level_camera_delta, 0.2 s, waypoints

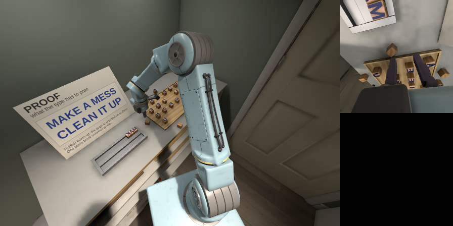R -143 572 487, 0 100 -1, -75 1 67, 34. Head -18 49. Camera 645, 0 75 66, 100 0 0

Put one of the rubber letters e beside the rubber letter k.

R526503543500500500500
